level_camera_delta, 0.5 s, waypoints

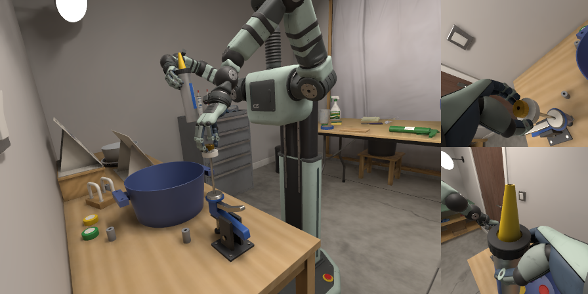R -139 -49 916, 70 64 -33, -44 1 -90, 46, tips 13 9 104, 18 67 106, 3 68 105, -11 64 102. L -44 142 597, 1 100 0, 59 -1 81, 40, tips 13 -13 104, 20 -65 105, 5 -65 106, -8 -34 56. Base. Camera 433, -2 24 97, 100 10 0

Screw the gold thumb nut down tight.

R500499500500500500485t501523496i500489499m500492498r500496499 L499499499498374500501t500500500i500499500m500500500r500500500 B500500500
